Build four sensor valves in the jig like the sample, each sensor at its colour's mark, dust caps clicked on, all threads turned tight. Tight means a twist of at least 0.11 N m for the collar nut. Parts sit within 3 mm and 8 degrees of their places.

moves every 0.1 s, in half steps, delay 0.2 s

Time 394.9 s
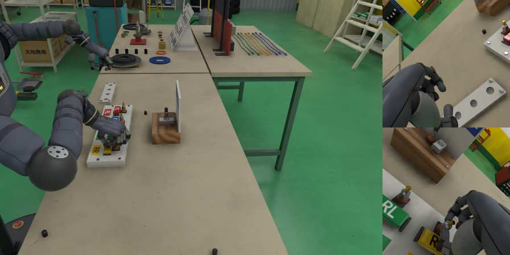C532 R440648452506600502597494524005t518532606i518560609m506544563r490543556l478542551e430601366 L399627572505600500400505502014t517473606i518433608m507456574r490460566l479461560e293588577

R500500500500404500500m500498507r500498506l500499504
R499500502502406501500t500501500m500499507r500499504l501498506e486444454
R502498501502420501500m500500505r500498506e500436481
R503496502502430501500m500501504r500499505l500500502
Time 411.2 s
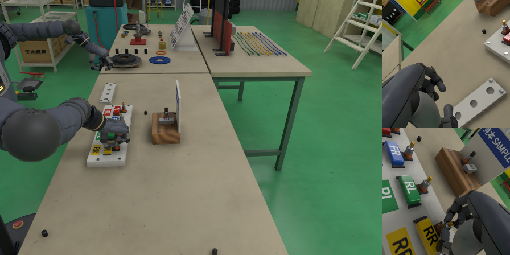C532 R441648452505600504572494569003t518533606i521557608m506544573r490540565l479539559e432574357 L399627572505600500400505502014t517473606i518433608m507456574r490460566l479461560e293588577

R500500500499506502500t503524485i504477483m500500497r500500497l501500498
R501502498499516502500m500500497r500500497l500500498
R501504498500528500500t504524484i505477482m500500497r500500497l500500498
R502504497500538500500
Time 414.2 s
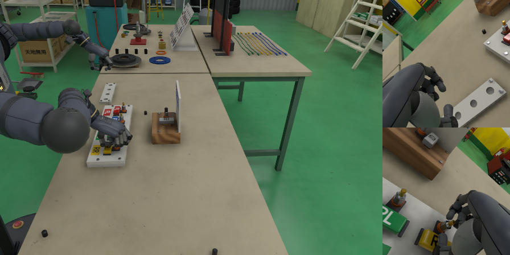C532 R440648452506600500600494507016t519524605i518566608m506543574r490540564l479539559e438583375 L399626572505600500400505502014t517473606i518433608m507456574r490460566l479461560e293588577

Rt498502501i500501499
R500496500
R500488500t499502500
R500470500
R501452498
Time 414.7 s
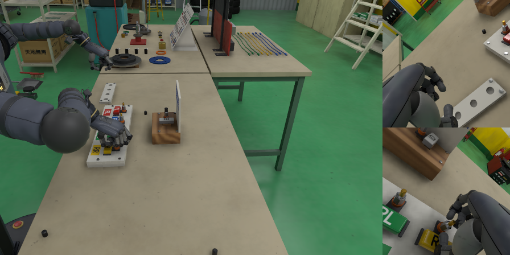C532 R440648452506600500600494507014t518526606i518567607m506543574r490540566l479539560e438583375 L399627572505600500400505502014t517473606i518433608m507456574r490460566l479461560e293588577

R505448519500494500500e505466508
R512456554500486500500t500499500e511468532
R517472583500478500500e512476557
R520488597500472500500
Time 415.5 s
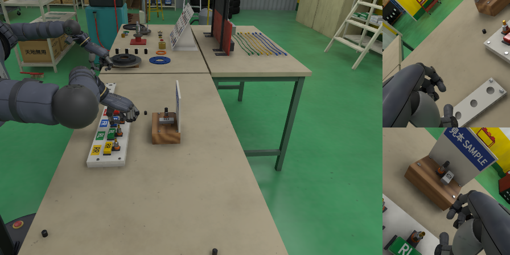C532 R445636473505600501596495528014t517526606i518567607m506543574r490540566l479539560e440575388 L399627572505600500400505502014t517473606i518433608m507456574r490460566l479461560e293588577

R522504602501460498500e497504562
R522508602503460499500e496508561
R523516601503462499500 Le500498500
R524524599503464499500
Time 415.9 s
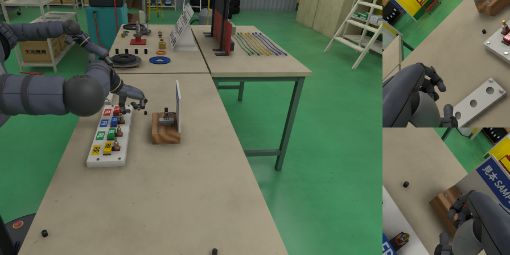C532 R450636494505600502584495554014t517526606i518567607m506543574r490540566l479539560e441575401 L399626572505600500400505502014t517473606i518433608m507456574r490460566l479461560e293588577

R521532592502468501500
R517542579503474499500
R513540559501482498500
R509532538501488498500e485542533
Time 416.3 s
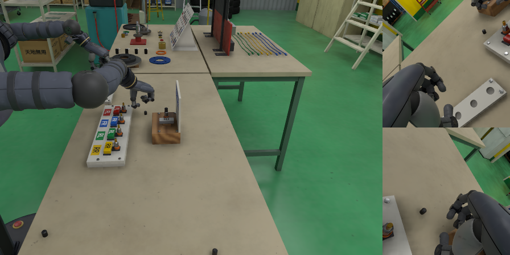C532 R454641515503600503567495574014t517526606i518567607m506543574r490540566l479539560e438578416 L399626572506600501400505502014t517473606i518433608m507456574r490460566l479461560e293588577

R506520520e490538517
hold
R500502500
hold
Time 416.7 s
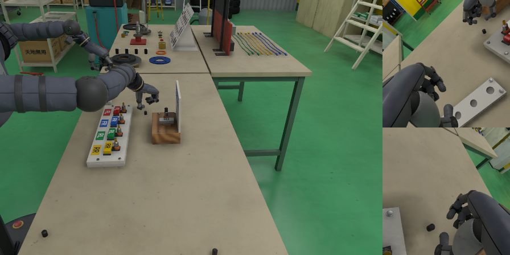C532 R456648525503600504559495580014t517526606i518567607m506543574r490540566l479539560e435586424 L399627572505600500400505502014t517473606i518433608m507456574r490460566l479461560e293588577

hold
R495514504e495522504
R489528510e489542507
R489534510e487542506
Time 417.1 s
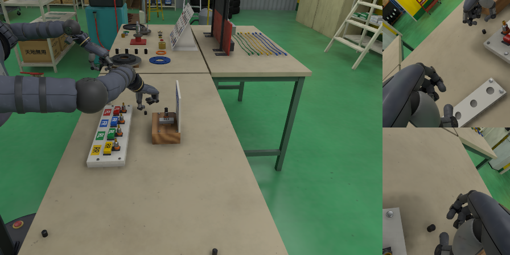C532 R456648525504600504559494580014t517526606i518567607m506543574r490540566l479539560e435586424 L399627572506600500400505502014t517473606i518433608m507456574r490460566l479461560e293588577

R494530506e490530505
R496526502e491528504
R500522500e491526499
Re496516500
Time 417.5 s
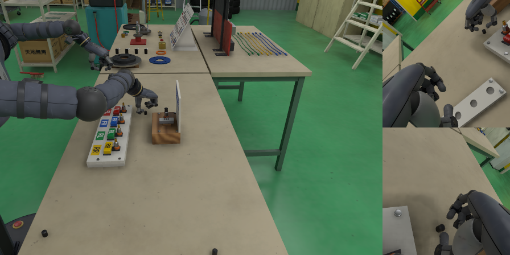C532 R455654527504600504559494580014t517526606i518567607m506543574r490540566l479539560e432594425 L399627572505600500400505502014t517473606i518433608m507456574r490460566l479461560e293588577

R500504500
hold
hold
Rt500505500i500496500
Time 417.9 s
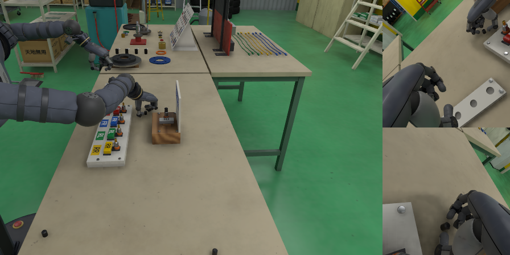C532 R455657527504600504559494580014t517526606i518567607m506543574r490540566l479539560e431598425 L399627572505600500400505502014t517473606i518433608m507456574r490460566l479461560e293588577

hold
Ri500496500
Ri500496500
Rt500501500i500496500
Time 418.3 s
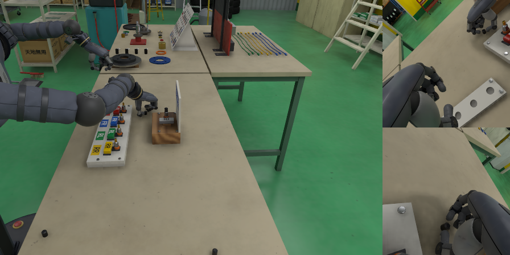C532 R455657527504600504559494580008t517530606i518564607m506543574r490540566l479539560e431598425 L399627572505600500400505502014t517473606i518433608m507456574r490460566l479461560e293588577

Rt500502500i500495500
Rt501503500i501495500
Rt501503500i501495500
Ri500500501
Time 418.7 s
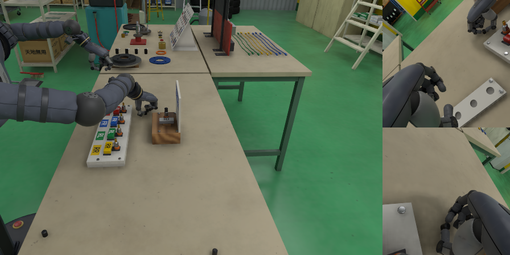C532 R455657527504600504559494580004t517532606i518559608m506543574r490540566l479539560e431598425 L399627572505600500400505502014t517473606i518433608m507456574r490460566l479461560e293588577

Rt501504497i501495497m500500499r500500499l500500499
Rt501511494i502489493m500500497r500500497l501500497
Rt501515491i503484489
R500496500i503486491m500500497r500500497
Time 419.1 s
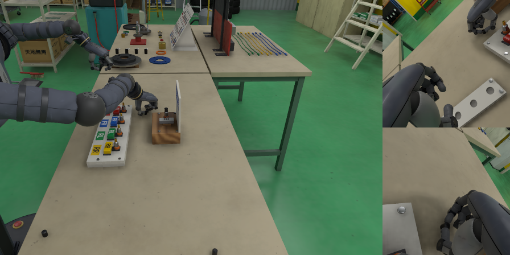C532 R455657527504600504559494580001t518534606i519558608m506543574r490540565l478539559e431598425 L399627572505600500400505502014t517473606i518433608m507456574r490460566l479461560e293588577

R500488500t502516492i503484491m500500497r500500497l501500498
R500476500m500500497l500500498
R498466499t502516491m500500497r500500497l500500498
R495452497m500500497r500500497l500500498
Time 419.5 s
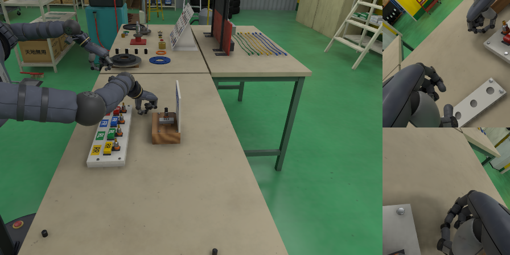C532 R455654527504600505559494580001t518534606i518557608m506543569r490540561l479539555e432597425 L399627572505600500400505502014t517473606i518433608m507456574r490460566l479461560e293588577

R490434494
R474424489i504484489m500500497r500501497l500501498e515460483
R451432480e516460477
R434454474
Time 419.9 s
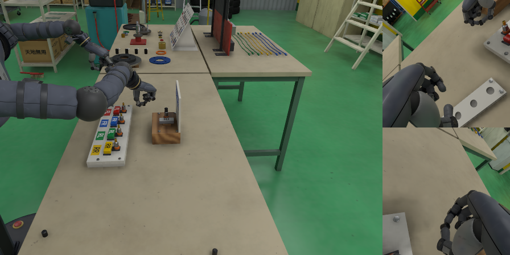C532 R453644526504600505559494580001t518534606i518557608m506543566r490540559l479539553e433593424 L399627572505600500400505502014t517473606i518433608m507456574r490460566l479461560e293588577

R427482470m500501498r499501499l500501499
R436498475
R455506482499498502500
R473506491m500501500r500502499l500501499
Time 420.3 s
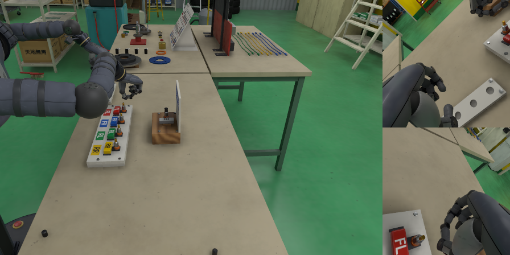C532 R439636521504600505559494580001t518534606i518557608m506544563r490541557l478541552e436588419 L399627572505600500400505502014t517473606i518433608m507456574r490460566l479461560e293588577

R489504495
hold
hold
R495508504
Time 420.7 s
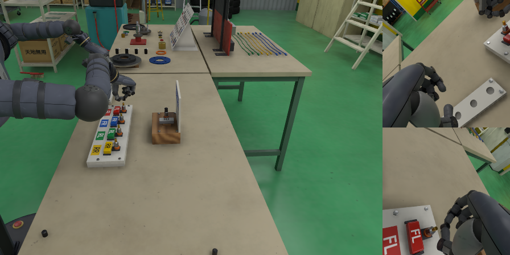C532 R434636519503600505559494581001t518534606i518557608m506545563r490543556l478542551e436589417 L399627572505600500400505502014t517473606i518433608m507456574r490460566l479461560e293588577

R491516506501500503500
R492518505
R497512501
R500510500
R500510500
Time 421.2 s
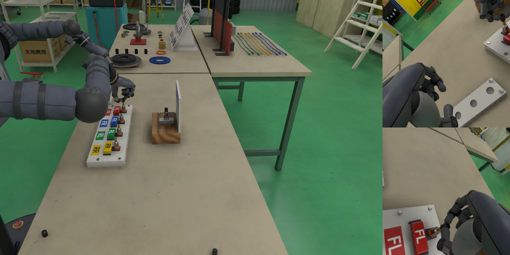C532 R433639520502600505559495581001t518534606i518557608m506545563r490543556l478542551e436591418 L399627572505600500400505502014t517473606i518433608m507456574r490460566l479461560e293588577

R498510499
R498514499
R500518500
R500516500
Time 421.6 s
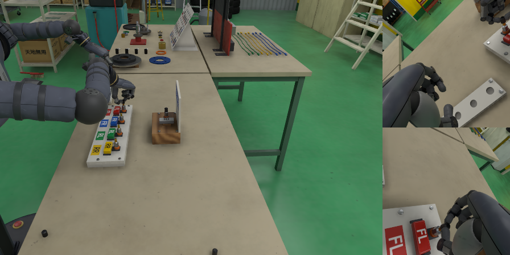C532 R433641520502600505559495581001t518534606i518557608m506545563r490543556l478542551e435592418 L399626572506600500400506502014t517473606i518433608m507456574r490460566l479461560e293588577

R500514500e499502502
R500520500e499502502
hold
R500518500
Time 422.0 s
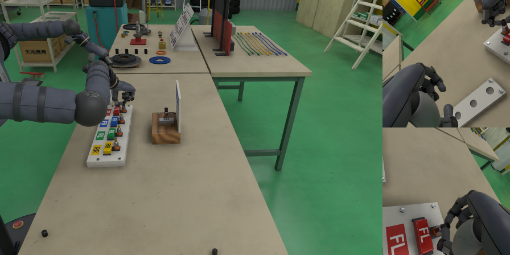C532 R433643520503600505559494581002t518534606i519557608m506545563r490543556l478542551e435593418 L398626571506600501400506502014t517473606i518433608m507456574r490460566l479461560e293588577

hold
hold
R500508500
R500500500
R500496500
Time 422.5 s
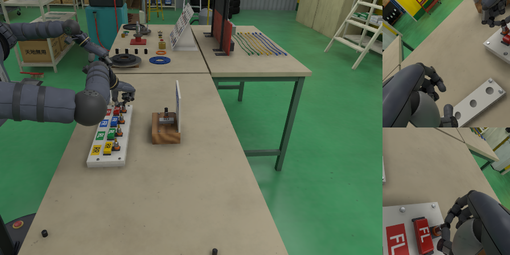C532 R433643520503600506559494581002t518534606i519557607m506545563r490543556l478542551e435593418 L398626571506600501400506502014t517473606i518433608m507456574r490460566l479461560e293588577

R500492500
hold
hold
hold
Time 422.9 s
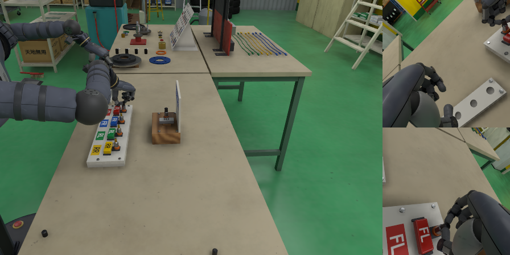C532 R433642520502600505559495581002t518534606i518557608m506545563r490543556l478542551e435592418 L399626572505600500400505502014t517473606i518433608m507456574r490460566l479461560e293588577

R500502500
R500506500
R500508500
R500506500
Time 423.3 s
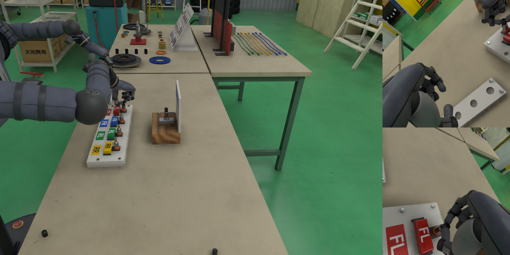C532 R433643520502600505559495581002t518534606i518557608m506545563r490543556l478542551e435592418 L399626572505600500400505502014t517473606i518433608m507456574r490460566l479461560e293588577

hold
hold
R500504500498498499500t501508496i502491495
Rt500500501i500499500
R500504500500500500500t500498500i500501500
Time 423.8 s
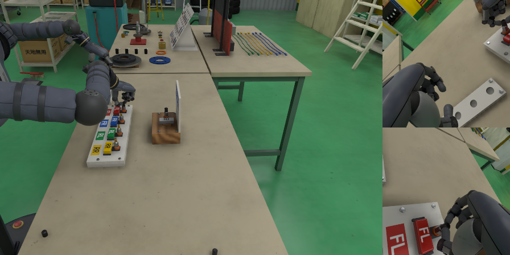C532 R433643520502600505559495581002t518534606i518557608m506545563r490543556l478542551e435593418 L399626572506600500400506502014t517473606i518433608m507456574r490460566l479461560e293588577

R500504500500502500500t500497501i499503500
Rt500496500i499504500
R500500500t500492500i499510500m500499503r500499502l500499501
R500490500t500495500i499508500m500499507r500496504l501497503
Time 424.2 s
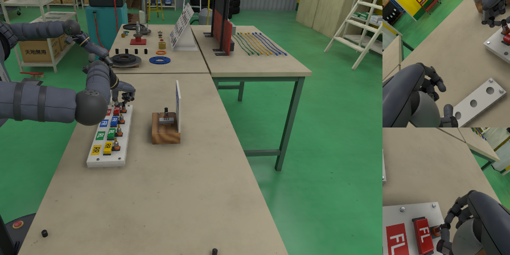C532 R433644520503600504559495581005t518532607i518559608m506545563r490543556l478542551e435593418 L399627572505600500400505502014t517473606i518433608m507456574r490460566l479461560e293588577

R499480497m500498507r500499505l500499504
R503466488m500500506r500499503l500499503
R507458474m500500505r500501505l501499505
R514466443
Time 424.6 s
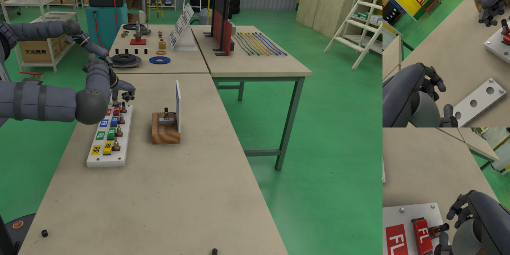C532 R433641519503600504559495581014t517526607i517567608m506543570r490541560l478540554e436591417 L399627572505600500400505502014t517473606i518433608m507456574r490460566l479461560e293588577

R520480414l501500504e519486415
R526492396r500500502l500500502e516488397
R526498392e509492390
R525502394500500500500r500499501e500496390
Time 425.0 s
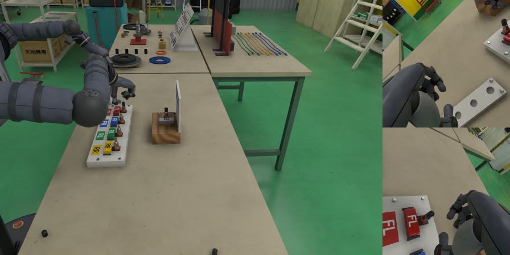C532 R436635509503600505559494581014t518526607i517567608m506544574r490541564l479539558e439588407 L399627572506600500400506502014t517473606i518433608m507456574r490460566l479461560e293588577

R525500394r500499501e492492387
R525502394e483492389
R525500394e476488387
R525500394
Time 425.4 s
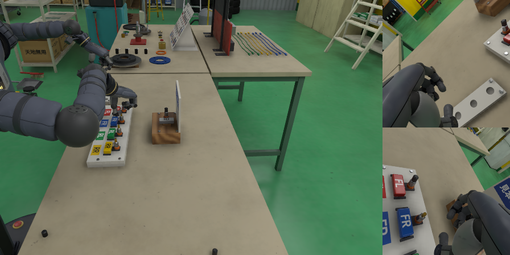C532 R441635486504600505559494581015t518526607i517567608m506544574r490541566l479539559e439587383 L399627572506600500400506502014t517473606i518433608m507456574r490460566l479461560e293588577

R525500394
R525502394
R525500394
R525500394
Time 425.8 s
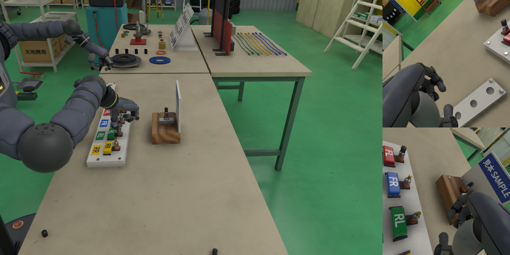C532 R447635460504600505559494581015t518526607i517567608m506544574r490540566l479539560e429584354 L399627572506600500400506502014t517473606i518433608m507456574r490460566l479461560e293588577

R525500394e432478412
R525502394e430476422
R525500394
R525500394
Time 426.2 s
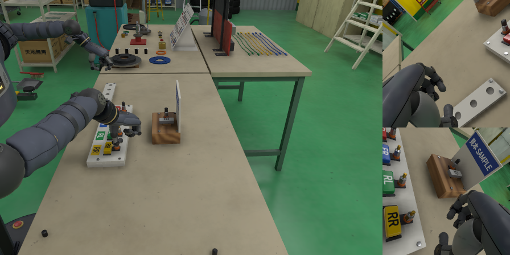C532 R452635440504600505559494581015t518526607i517567608m506544574r490540566l479539560e418581339 L399626572506600500400506502014t517473606i518433608m507456574r490460566l479461560e293588577

R525500394
R526502392
R525502394
R525502394
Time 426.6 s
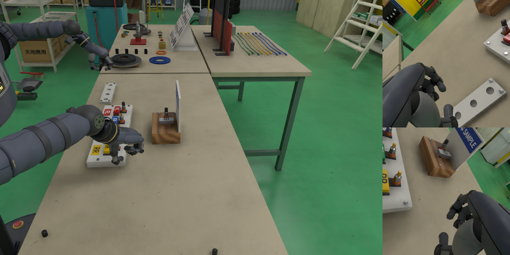C532 R457635417503600505559494581015t518526607i517567608m506544574r490540566l479539560e403578326 L399626572505600500400505502014t517473606i518433608m507456574r490460566l479461560e293588577

R527502395
R527506395
R525512394
R524520395
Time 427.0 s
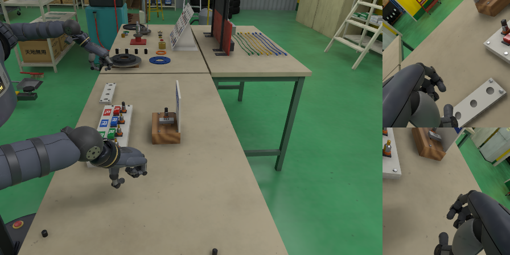C532 R463635394503600505559494581015t518526607i517567608m506544574r490540566l479539560e390576319 L399626572506600500400506502014t517473606i518433608m507456574r490460566l479461560e293588577

R524524395
R525528398500502500500
R524532400
R520534409
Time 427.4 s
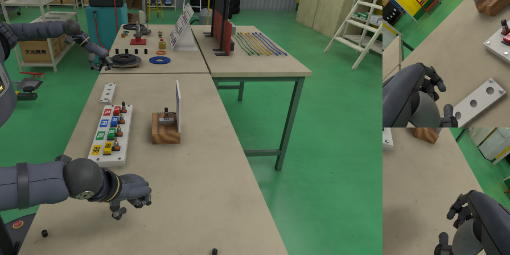C532 R468639372503600505559494581015t518526607i517567608m506544574r490540566l479539560e384575317 L399626572506600500400506502014t517473606i518433608m507456574r490460566l479461560e293588577

R517534422
R514526443
R510518464
R505508484
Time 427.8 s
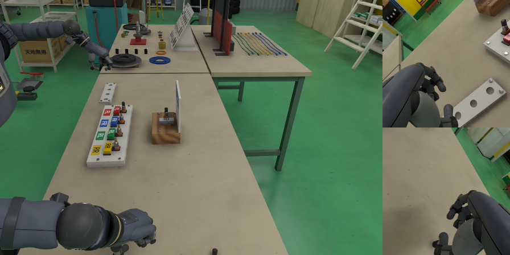C532 R472646352503600506560494580015t518526607i517567608m506544574r490540566l479539560e385576317 L399626572506600500400506502014t517473606i518433608m507456574r490460566l479461560e293588577

R500502496
hold
hold
R499514502
R499528506498498499500
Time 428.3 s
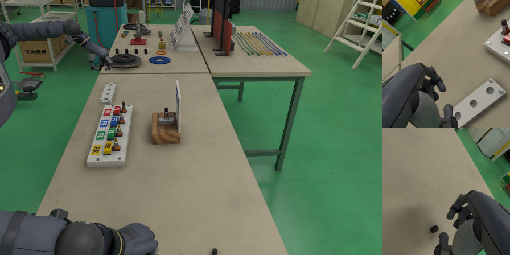C532 R474648347503600505560494580015t518526607i517567608m506544574r490540566l479539560e386577318 L399627572505600500400505502014t517473606i518433608m507456574r490460566l479461560e293588577

R499532506
R500528504
R499524502
R500520500
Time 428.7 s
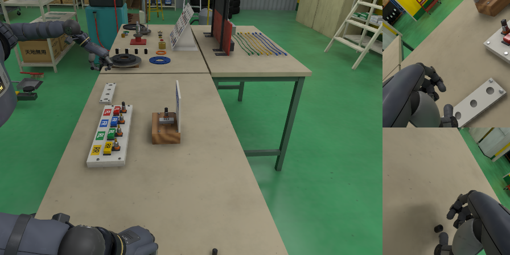C532 R474653348504600504559494581015t518526607i517567608m506544574r490540566l479539560e387577318 L399626572505600500400505502014t517473606i518433608m507456574r490460566l479461560e293588577

R498512499
hold
hold
Rt500505500i501495500
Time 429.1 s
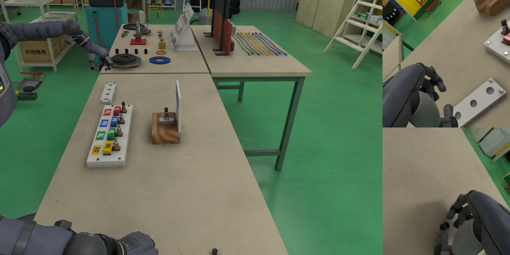C532 R473657348504600504559494581015t518526607i517567608m506544574r490540566l479539560e388578319 L399626572505600500400505502014t517473606i518433608m507456574r490460566l479461560e293588577

hold
Ri501495500
Rt500502500i500495500
Ri500495500
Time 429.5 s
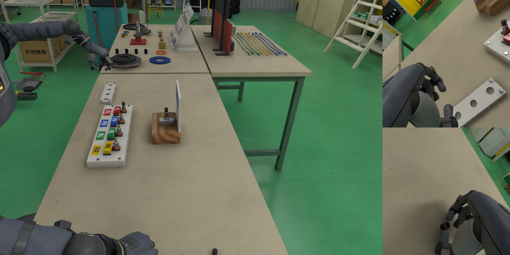C532 R473657348504600504559494581008t518530607i518563608m506544574r490540566l479539560e388578319 L399626572505600500400505502014t517473606i518433608m507456574r490460566l479461560e293588577

Rt500502500i500495500
Rt500503500i501495500
Rt500504500i501494500
Rt501502498i501497498
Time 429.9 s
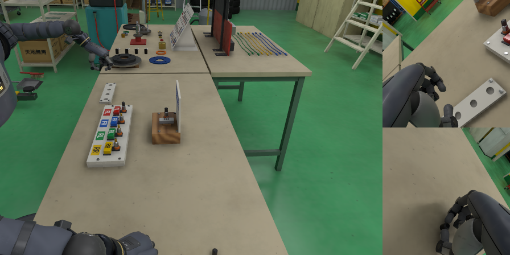C532 R473657348504600504559494581004t518532607i518558608m506544574r490540566l479539560e388578319 L399626572505600500400505502014t517473606i518433608m507456574r490460566l479461560e293588577

Rt501508495i502491494m500500498r500500498l500501498
Rt502515491i503486490m500500497r500500497l501500497
Rt502516491i503486490m500500497l501501497
Rt502517491i503484490m500500497r500500497l501501497
